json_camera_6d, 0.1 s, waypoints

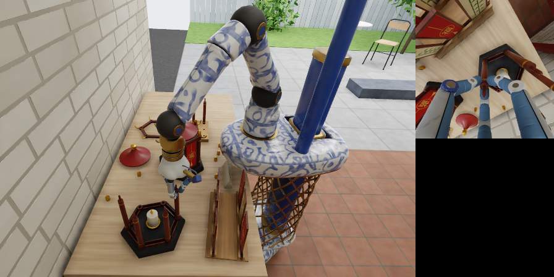R -101 166 748, -3 80 60, -94 18 -29, 10, tips 0 -14 146, 11 6 146, -11 6 146. Base. Camera 765, 4 -80 -60
{"arm": {"position": [-0.101, 0.166, 0.748], "rotation": [0.344, 0.573, -0.744, -0.939, 0.184, -0.292], "gripper": 0.010, "thumb": [0.000, -0.014, 0.146], "index": [0.011, 0.006, 0.146], "middle": [-0.011, 0.006, 0.146]}, "base": [0.000, 0.000, 0.000]}

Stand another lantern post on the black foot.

{"arm": {"position": [-0.101, 0.170, 0.752], "rotation": [0.344, 0.566, -0.749, -0.939, 0.187, -0.290], "gripper": 0.000, "thumb": [0.000, -0.002, 0.140], "index": [-0.003, -0.002, 0.137], "middle": [0.003, -0.001, 0.137]}, "base": [0.000, -0.001, 0.000]}
